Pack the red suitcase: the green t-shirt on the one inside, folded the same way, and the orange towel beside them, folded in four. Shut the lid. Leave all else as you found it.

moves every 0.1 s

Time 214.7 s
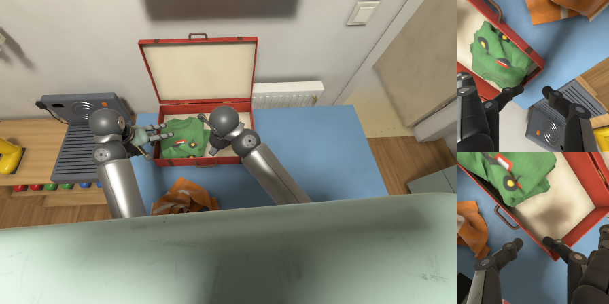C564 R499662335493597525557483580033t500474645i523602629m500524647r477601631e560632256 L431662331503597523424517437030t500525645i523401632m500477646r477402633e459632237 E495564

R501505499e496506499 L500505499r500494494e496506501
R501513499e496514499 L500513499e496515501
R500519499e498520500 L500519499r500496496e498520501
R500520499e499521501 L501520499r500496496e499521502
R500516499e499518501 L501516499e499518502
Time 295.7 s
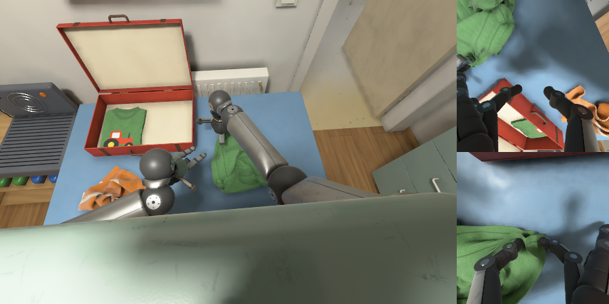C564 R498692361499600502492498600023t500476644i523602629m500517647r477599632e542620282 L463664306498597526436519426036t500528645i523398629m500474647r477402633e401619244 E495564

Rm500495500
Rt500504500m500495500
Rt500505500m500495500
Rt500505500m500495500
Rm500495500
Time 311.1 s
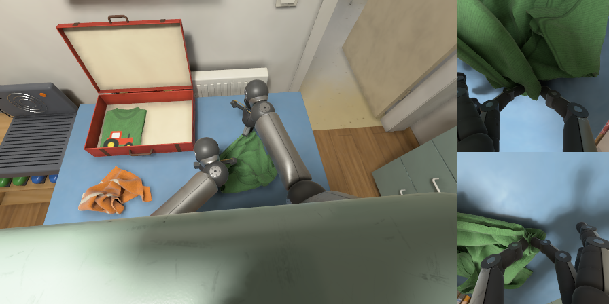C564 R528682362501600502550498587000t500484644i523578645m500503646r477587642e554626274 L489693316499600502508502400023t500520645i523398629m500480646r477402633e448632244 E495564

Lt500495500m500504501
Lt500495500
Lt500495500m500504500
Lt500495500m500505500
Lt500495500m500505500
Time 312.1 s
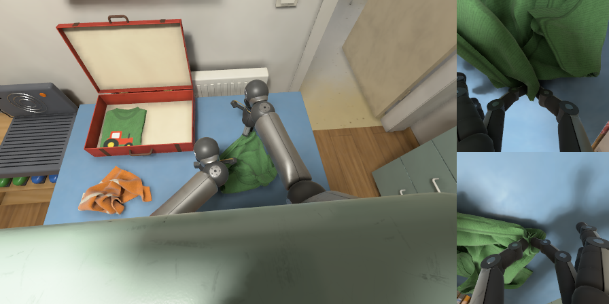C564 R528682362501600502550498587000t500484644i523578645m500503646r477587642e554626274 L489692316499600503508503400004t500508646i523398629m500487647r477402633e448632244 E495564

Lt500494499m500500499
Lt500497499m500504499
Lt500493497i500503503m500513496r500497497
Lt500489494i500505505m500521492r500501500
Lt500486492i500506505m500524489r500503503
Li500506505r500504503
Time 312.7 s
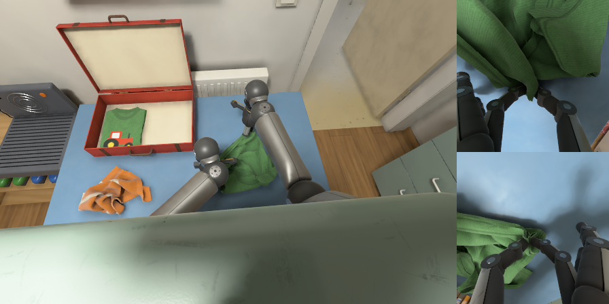C564 R528682362501600502550498587000t500484644i523578645m500503646r477587642e554626274 L489692316499600503508503400002t500506645i523401633m500486647r477406636e448632244 E495564

Lt500487493i500506505r500504502
Li500507505r500504502
Li500507505r500506504
Lr500507504
Li500505503r500507504
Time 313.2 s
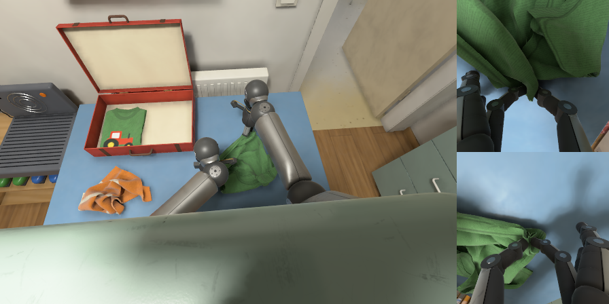C564 R528682362501600502550498587000t500484644i523578645m500503646r477587642e554626274 L489692316499600503508503400002t500506645i523410640m500487647r477413641e448632244 E495564

hold
Lr500504502
Li500503502r500504502
Li500503502
Lr500503501
Li500501500
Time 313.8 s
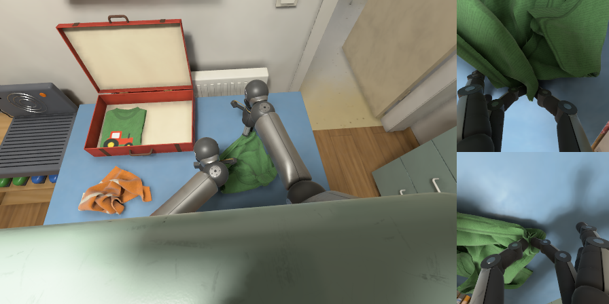C564 R528682362501600502550498587000t500484644i523578645m500503646r477587642e554626274 L489692316499600503508503400002t500506645i523417643m500487647r477421645e448632244 E495564

Li500499499
Li500500499r500501500
Li500502501
Li500504502
Li500504502
hold
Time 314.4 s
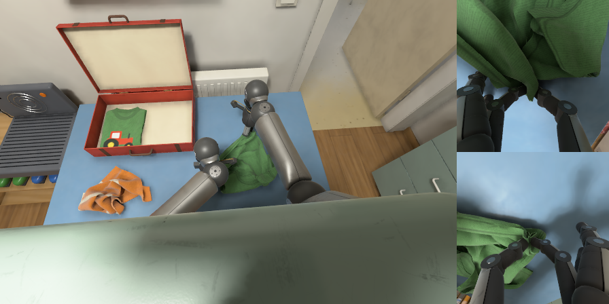C564 R528682362501600502550498587000t500484644i523578645m500503646r477587642e554626274 L489692316499600503508503400002t500506645i523421645m500487647r477423645e448632244 E495564

hold
Li500502501
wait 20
Le500502493
Le499502489
Le499502488
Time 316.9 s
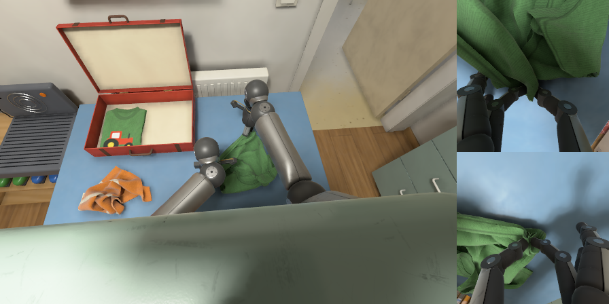C564 R528682362501600502550498587000t500484644i523578645m500503646r477587642e554626274 L489692316499600503508503400002t500506645i523422645m500487646r477423645e447633242 E495564

hold
Le500502490
L500501499
Le501501490
hold
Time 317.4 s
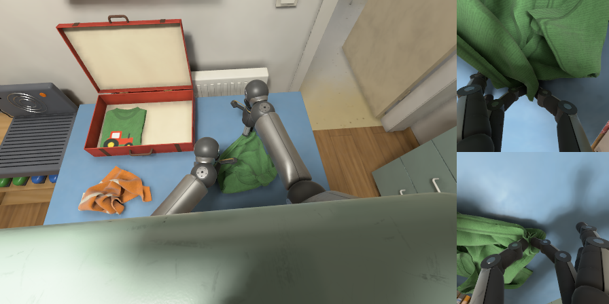C564 R528682362501600502550498587000t500484644i523578645m500503646r477587642e554626274 L489692316499600503508503400002t500506645i523422645m500487646r477423645e446633237 E495564

Le502501492
hold
hold
R500498499501501500500 L499495499e504500495
R500497499 L499489499e504500496
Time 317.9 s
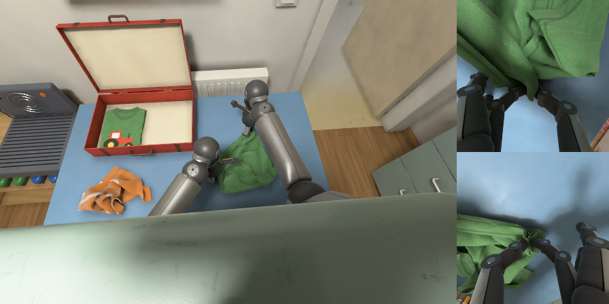C564 R528681362501600503551497586000t500484644i523578645m500503646r477587642e555626274 L489691316499600503508503400002t500506645i523422645m500487646r477423645e446633234 E495564

R500497499501501500500 L499485500e503500500
R500497500500502500500 L500484501e503500503
R500497501500502500500 L499483503e503500504
R500496502501502501500 L499483503e503500505
R501495502 L499483504e503499507
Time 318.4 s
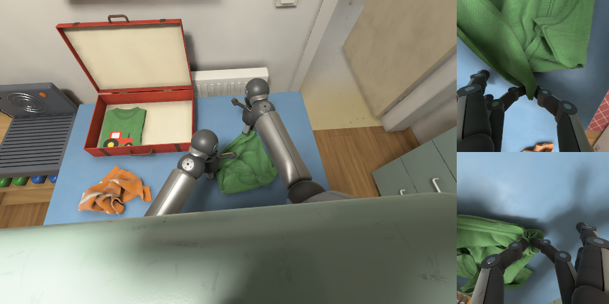C564 R528680363501600504553497584000t500484644i523578645m500503646r477587642e555626274 L488682317499600502508503400002t500506645i523422645m500487646r477423645e447633235 E495564

R501495502501502500500 L499482506499500500500e504499509
R501495503 L499482507
R501495503500502500500 L498483508
R501494504501503500500 L498484509
R501494504501503500500 L498484510
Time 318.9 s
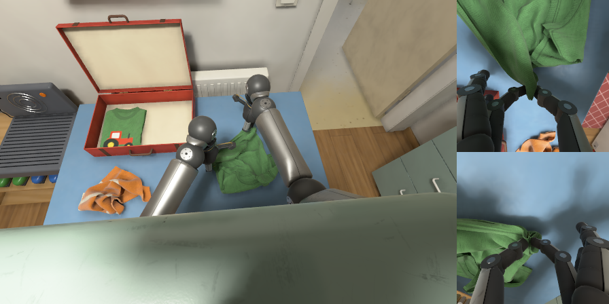C564 R529677365501600505557495582000t500484644i523578645m500503646r477587642e555625275 L487673322499600502508502400002t500506645i523422645m500487646r477423645e449633240 E495564

R503493505501504501500 L498484512501500500500
R505492506502506501500 L498484516502500500500
R508491507503507501500 L497485522502500500500
R510490509503507501500 L496485527502500500500
R512490511502507501500 L497485532503500500500
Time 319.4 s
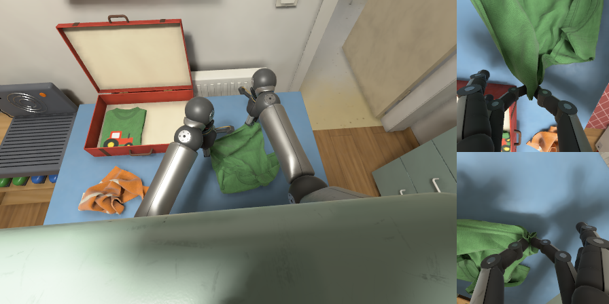C564 R533673369500600509566494575000t500485644i523578645m500503646r477587642e556625277 L486665334500600505508505400002t500506645i523422645m500487646r477423645e452631249 E495564

R514490512502507501500 L497487535503500500500
R515491513503507501500 L496488536503500500500
R514492513503507501500 L497490536503500500500
R512494512503508501500 L497493534503500501500
R510496512503508501500 L497496531503500501500
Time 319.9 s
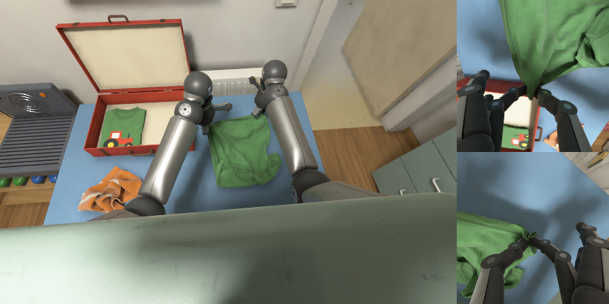C564 R540670377499599514576492565000t500485644i523578645m500503646r477587642e557623280 L484661353499600509508510401002t500506645i523422645m500487647r477423645e455626264 E495564

R508499511503507501500 L497500529504500500500
R507501510503506501500 L498504527505500500500
R507504509503506502500 L498508526505500500500
R506505510503507502500 L499510525504500500500
R505507509503507501500 L499513523504500500500
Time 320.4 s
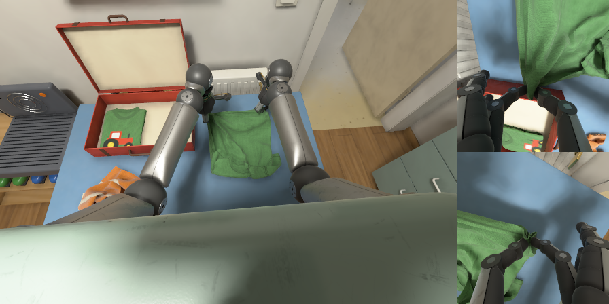C564 R544671382498598518583492555000t500485644i523578645m500503646r477587642e556622283 L483664367498599516508516402002t500506645i523422645m500487647r477423645e456621273 E495564

R505508509504506501500 L498515522504500500500
R505509508503505501500 L498517520504500500500
R504509508503505501500 L499517520504500500500
R503510508503505501500 L500518518504500500500
R503511507502505501500 L499518517504500500500
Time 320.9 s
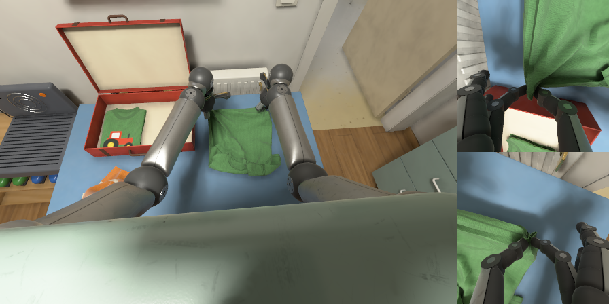C564 R546677388498597524589491545000t500485644i523578645m500503646r477587642e554621284 L483675380498597522508522403002t500506645i523422645m500487647r477423645e456617279 E495564

R502509506502504501500 L499518515504500500500
R501508505502504501500 L499516513503500500500
R501505502 L499509507
hold
hold
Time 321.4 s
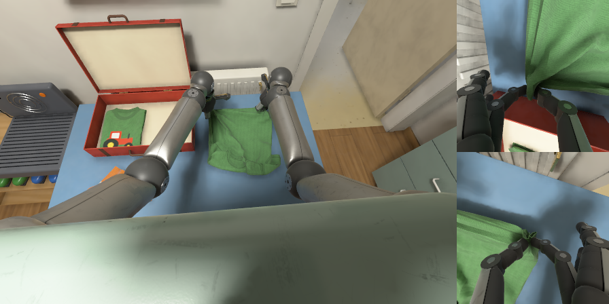C564 R547681390498597526591491541000t500485644i523578645m500503646r477587642e553620285 L482680385498597525508525404002t500506645i523422645m500487647r477423645e457613283 E495564

hold
hold
L500499499
hold
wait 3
R500495501501500500500 L500493500501500500500
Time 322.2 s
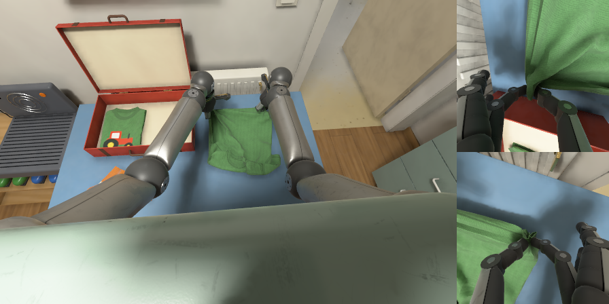C564 R547681390498597526591491541000t500485644i523578645m500503646r477587642e553620285 L483680385498597525508526404002t500506645i523422645m500487647r477423645e457614283 E495564

R500491503502499500500 L500487502502500500500
R500488504502499500500 L500483503502500500500
R500487504502499499500 L499481503502500500500
R500485506503498499500 L499479503503500501500
R501485506503498500500 L500478503503500501500
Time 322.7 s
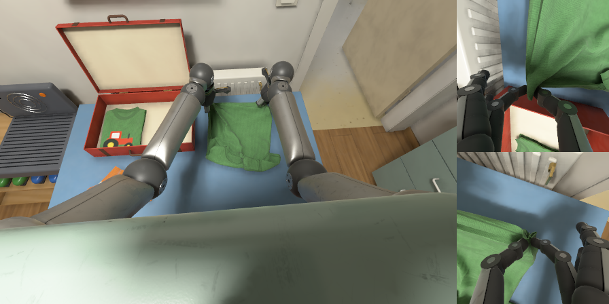C564 R547675393498596529590489543000t500485644i523578645m500503646r477587642e554620286 L483672387497596529508529405002t500506645i523422645m500487647r477423645e456614283 E495564

R501485505503498500500 L500477503502500500500
R500484505503498499500 L501476504503500500500
R500484506503498499500 L500476504503500500500
R500484506503498500500 L500477504503500500500
R500486505 L500479504
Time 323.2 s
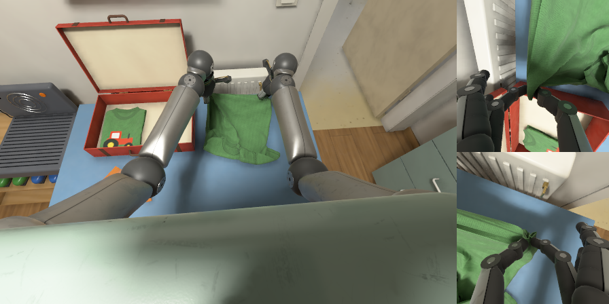C564 R547666397497594535588486546000t500485644i523578645m500503646r477587642e554619287 L483659390497594534508534406002t500506645i523422645m500487647r477423645e455614284 E495564

R500487504502499500500 L500480503502500500500
R500488504503499499500 L500482502502500500500
R500490503502499499500 L500486501502500500500
R500494501501499500500 L500491501
R501497500
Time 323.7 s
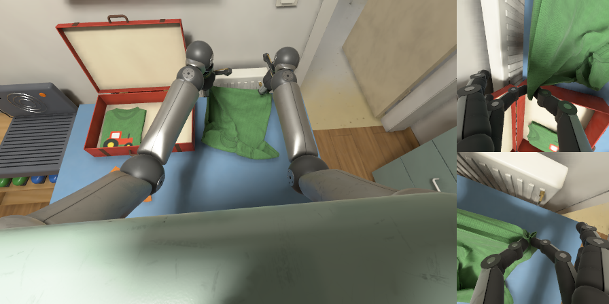C564 R548662399497593537587484547000t500485644i523578645m500503646r477587642e555618288 L483652391497593537508537407002t500506645i523422645m500487647r477423645e455613285 E495564

hold
hold
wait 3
R500501502 L501502503
R501504506500499499500 L502505507
R501505508 L503507510
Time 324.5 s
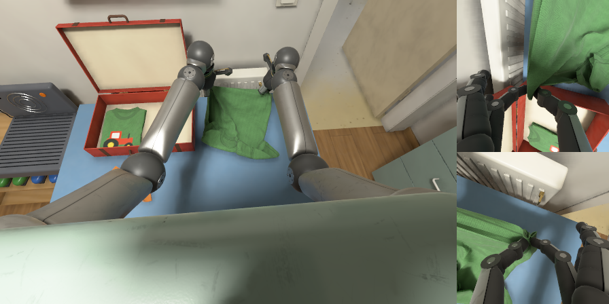C564 R548663401497593537587484547000t500485644i523578645m500503646r477587642e554617289 L484653393497593537508537407002t500506645i523422645m500487647r477423645e456611287 E495564

R502506508500498499500 L504509511
R502507508 L504510509
R502508506501498500500 L503510508
R502508505501498500500 L503512505
R502510503500498499500 L503513503
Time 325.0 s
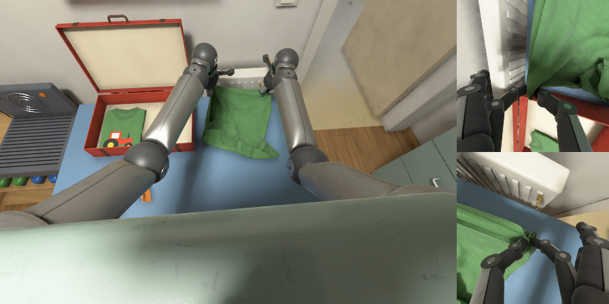C564 R549668405496593537585483550000t500485644i523578645m500503646r477587642e554615292 L486659398497593537508537407002t500506645i523422645m500487647r477423645e458607290 E495564

R502512501500498499500 L502516500
R502514499499498499500 L502518498499500500500
R502516497499497498500 L502520496
R502517497499497498500 L502521495499500500500
R502517496499497499500 L501521494499500500500
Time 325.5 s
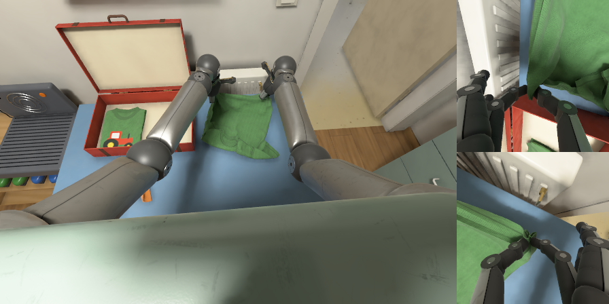C564 R550675405497593536582482554000t500485644i523578645m500503646r477587642e555614294 L487669398497593535508536407002t500506645i523422645m500487647r477423645e460606291 E495564

R502515496499497499500 L501519493498500500500
R502513494498496498500 L502518488496500499500
R502511492497496498500 L502517484493500499500
R502509490496496498500 L501517479492500500500
R501509488496496499500 L501514476493500499500
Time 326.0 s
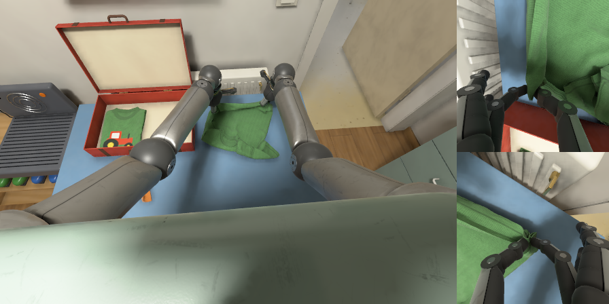C564 R552684402498595531577482561000t500485644i523578645m500503646r477587642e556614294 L489681391497596526508526404002t500506645i523422645m500487647r477423645e462605291 E495564

R501507488496495499500 L500513475493500499500
R501506488496495498500 L500510477492499499500
R501504491496496498500 L501507481493500500500
R501504492497497499500 L501506484494500500500
R501502493497498499500 L500505486495500500500
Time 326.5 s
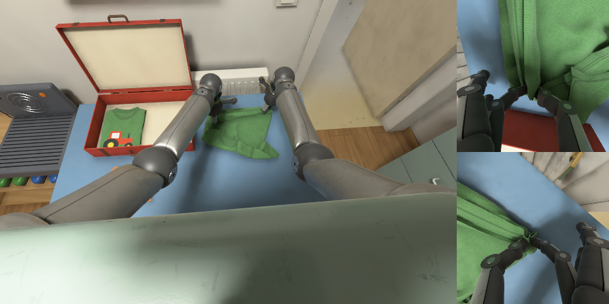C564 R552688397498597524572485568000t500485644i523578645m500503646r477587642e557614294 L489687381499599514508514401002t500506645i523422645m500487647r477423645e463608288 E495564

R501502493497498499500 L500503487496500499500
R501501494497498499500 L500502489496500499500
R501501493497498500500 L499502490496500500500
R501500494498498500500 L500500492497500500500
R501500495498498499500 L500500493497500500500
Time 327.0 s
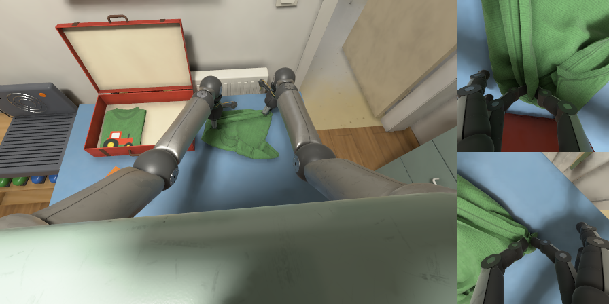C564 R553689394498598518569488571000t500485644i523578645m500503646r477587642e558614294 L490688375499600507509507401002t500506645i523422645m500487647r477423645e463609287 E495564

L499499495
hold
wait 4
R499499498
L498499498
hold
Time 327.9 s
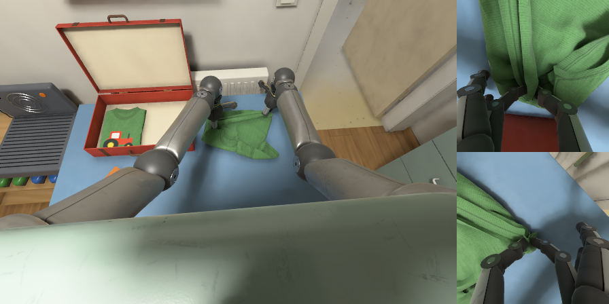C564 R553689393498598517568488572000t500485644i523578645m500503646r477587642e558614294 L489689374499600505508505400002t500506645i523422645m500487647r477423645e463609287 E495564

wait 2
Rt500512495i500502499m500483490r500504497 Lt500489494i500498499m500520491r500497499
Rt500505498i500511494m500496496 Lt500499498i500488493m500510496r500488494
Rt500497500i500517490m500512499r500510493 Lt500511499i500486492m500498499r500485492
Rt500494501i500519488m500517501r500517487 Lt500514500i500482488m500493500r500482489
Rt500492501i500516489m500518501r500515488 Lt500515500i500487491m500491500r500485489
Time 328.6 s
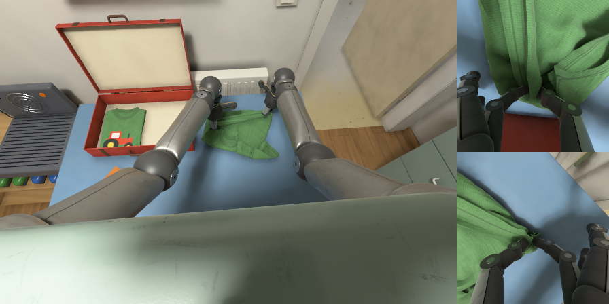C564 R553689393498598517568488572010t500483644i523593636m500511646r477594637e558614294 L489689374499600505508505400010t500514644i523409638m500486646r477408637e463610287 E495564

Rm500510501r500508493 Lt500510501i500489492m500493501r500489492
Rt500497500m500503500r500504496 Lt500504500i500493495m500497500
Rr500504496
Rr500504496
hold
Lt500498499i500499499m500503499
Lt500494499i500501501m500508498r500504503
